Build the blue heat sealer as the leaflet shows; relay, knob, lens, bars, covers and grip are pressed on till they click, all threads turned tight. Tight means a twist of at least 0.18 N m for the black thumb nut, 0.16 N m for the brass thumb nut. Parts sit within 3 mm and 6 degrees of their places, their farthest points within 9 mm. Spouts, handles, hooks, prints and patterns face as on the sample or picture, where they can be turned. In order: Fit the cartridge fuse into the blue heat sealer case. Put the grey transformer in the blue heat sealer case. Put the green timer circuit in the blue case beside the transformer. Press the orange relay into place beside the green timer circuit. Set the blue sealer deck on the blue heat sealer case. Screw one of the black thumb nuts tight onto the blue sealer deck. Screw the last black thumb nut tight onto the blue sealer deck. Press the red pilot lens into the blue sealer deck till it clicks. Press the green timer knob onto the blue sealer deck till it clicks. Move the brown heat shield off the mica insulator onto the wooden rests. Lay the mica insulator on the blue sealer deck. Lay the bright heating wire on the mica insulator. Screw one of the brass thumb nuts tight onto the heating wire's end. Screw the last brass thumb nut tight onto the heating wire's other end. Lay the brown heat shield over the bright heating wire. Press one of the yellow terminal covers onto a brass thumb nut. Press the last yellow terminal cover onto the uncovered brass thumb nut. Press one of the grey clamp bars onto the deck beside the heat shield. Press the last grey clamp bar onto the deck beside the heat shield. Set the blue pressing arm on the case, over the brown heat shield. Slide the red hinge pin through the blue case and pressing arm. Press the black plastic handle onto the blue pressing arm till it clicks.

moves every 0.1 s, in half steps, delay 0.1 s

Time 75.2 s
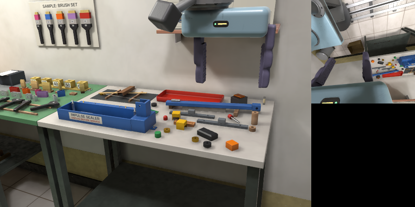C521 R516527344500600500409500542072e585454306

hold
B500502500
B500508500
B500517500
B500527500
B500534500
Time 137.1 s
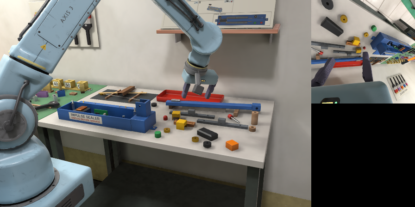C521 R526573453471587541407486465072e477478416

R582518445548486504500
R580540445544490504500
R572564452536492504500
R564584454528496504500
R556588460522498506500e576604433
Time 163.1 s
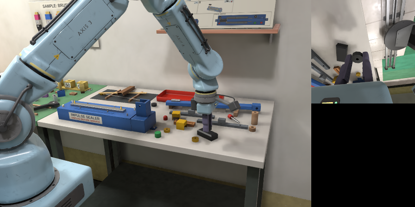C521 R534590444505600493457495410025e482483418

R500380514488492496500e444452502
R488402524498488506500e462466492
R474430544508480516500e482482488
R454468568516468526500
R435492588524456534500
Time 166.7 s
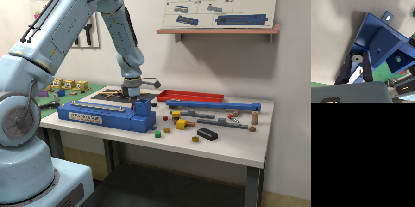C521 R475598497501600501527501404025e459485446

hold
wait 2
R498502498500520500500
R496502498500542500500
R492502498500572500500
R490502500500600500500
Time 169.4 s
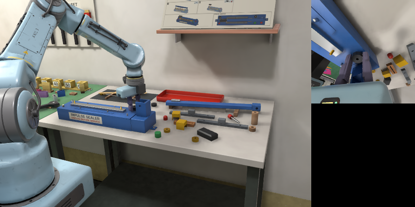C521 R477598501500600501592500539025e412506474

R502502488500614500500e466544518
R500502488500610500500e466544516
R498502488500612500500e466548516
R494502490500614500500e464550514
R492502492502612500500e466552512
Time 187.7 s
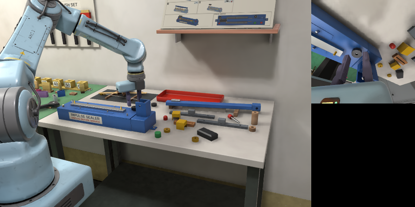C521 R478592502500600501590500544031e412504473

R506488540500440500500
R504494534500428498500
R500498522500420498500e522488492
R496498516500414500500e524486490
R498500516500412500500
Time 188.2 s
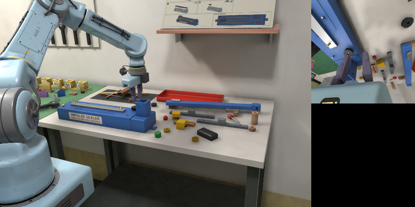C521 R479590511500600501533499595031e419500471

R502500528500414498500
R508500540500414498500
R514500554500414500500
R520502564500412500500
R522510568500420498500
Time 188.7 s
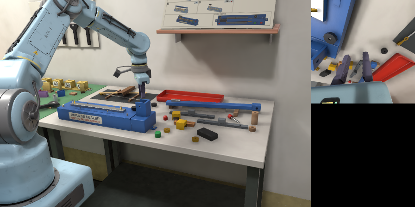C521 R482591525500600500452500587031e431502471

R522518570500430498500
R522528568500448500500
R524540568500460500500
R520540556500472500500
R512528540500482500500
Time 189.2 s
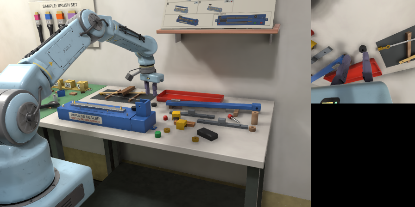C521 R488598540501600500421501562031e444522476

R508516524502490500500
hold
hold
hold
R500504500500502500505
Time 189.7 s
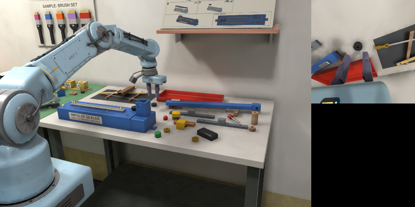C521 R489600544501600501419500558031e446527477

R500516500500504500500
R498530500500506500500
R500542500500506500500
R500546500
R502536500
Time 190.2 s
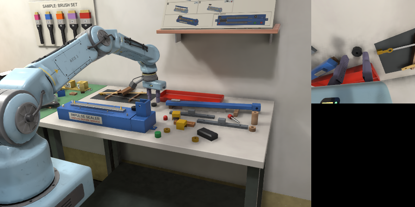C521 R489608544501600501421500561036e447532478

R504522498
R504508498
hold
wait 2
R500500500500500500480
hold
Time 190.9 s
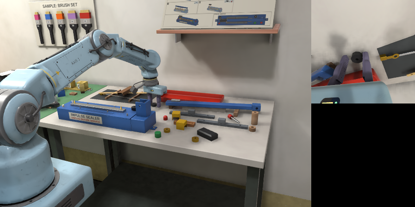C521 R490611543501600501421500561036e447534478

hold
hold
hold
hold
hold
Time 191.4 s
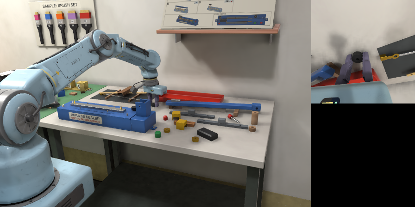C521 R490611543501600501421500561024e447534478

hold
R500492500
R498480500
R490462498500494500500
R478446496500484500500e474452496
R454434492498468500500
R430430490498448500500
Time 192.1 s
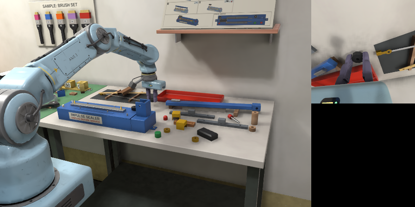C521 R486602543501600501416500554024e442523477

R418442487500430500500
R418460485500418500500
R420480487500410500500
R426494488500410500500
R428500490500410500500
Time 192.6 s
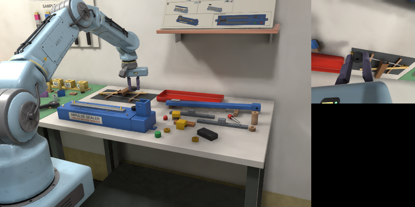C521 R462591539501600501403501476024e432505472

R428498488500410500500
R428500488500410500500
R430500488500410500500
R428500488500408500500e484478488
R426500488500408500500e482482490
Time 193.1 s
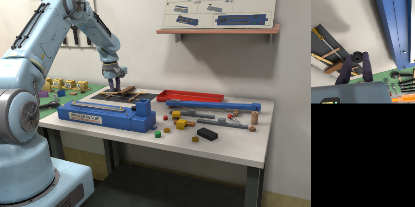C521 R445591536500600501448501415024e428497468

R422500489500406500500e486484492
R420500487498402500500e490486492
R420498487500404500500e490488494
R422500489500410502500e488492494
R416504487500414502500
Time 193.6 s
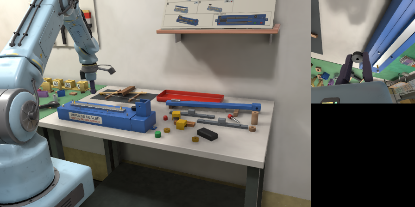C521 R423590533500600501535501406024e424494466

R414508487500422500500
R434510490500448500500
R458512494500470500500
R484510496500486500500
R496504498
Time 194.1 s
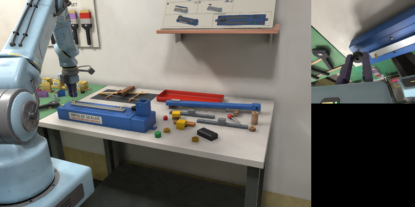C521 R406593531500600501577501436024e420494467

hold
hold
R500502500
R500506500
R500510502
R500512502
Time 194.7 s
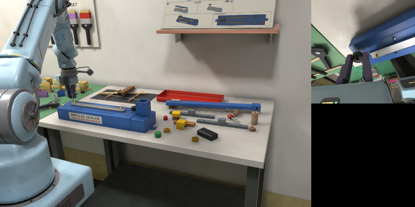C521 R406594531500600501578501437024e420495467

R500512500
R500512498
R500512500
R500496502
hold
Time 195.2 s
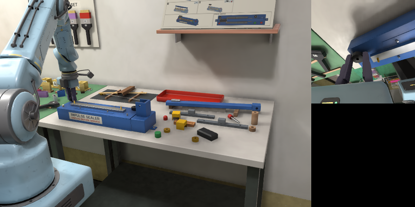C521 R406597531500600501578501437024e420496468

hold
hold
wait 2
R500492500
R500486500
hold
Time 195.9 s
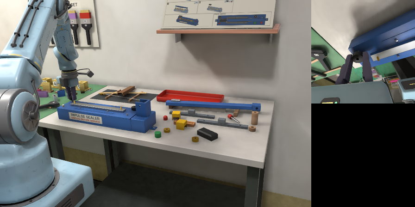C521 R405594531500600501578501437024e420495467

R500496500
hold
hold
hold
R500504500
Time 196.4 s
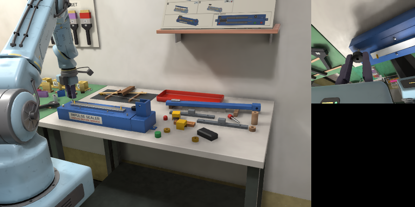C521 R405594531500600501578501437024e420495467

R500510500500502500500
R500512500
R500512500
R500510498
R500500500
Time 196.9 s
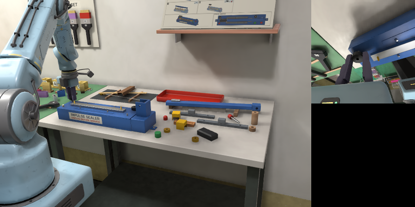C521 R405596531500600501577501436024e420496468

hold
hold
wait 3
R500502500500498500500
R500504500500496500500
R500504500500502500500
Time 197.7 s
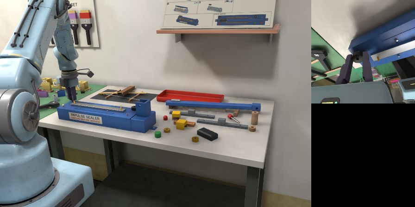C521 R405596531500600501578501437024e420496468

R500504500500506500500
R502504500
R504504500500498500500
R502502500500494500500
R502500498
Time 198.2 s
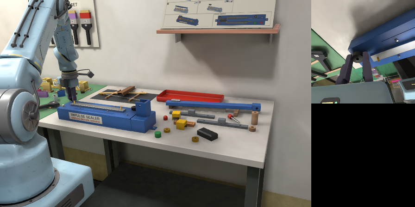C521 R406596531500600501577501437024e421496468

R500500498500502500500
R498500498500506500500
R498500500
R498500502500498500500
R500500504500494500500
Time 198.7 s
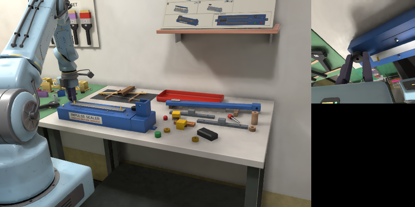C521 R405596531500600501576501435024e420496468

hold
R502502502500502500500
R504502500500506500500
R502500500
R500500500500500498500
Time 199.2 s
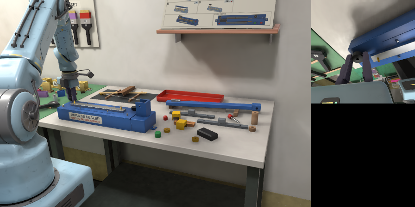C521 R406596531499600501576501436024e421496468

hold
R500500500500498500500
hold
hold
R500502500
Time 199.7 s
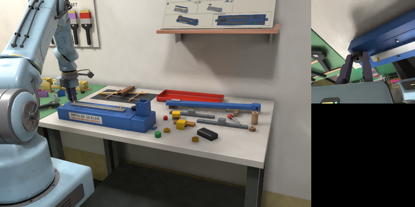C521 R406596531500600501577501436024e420496468

R500508500
R500512500
R500510500
R500500500
hold
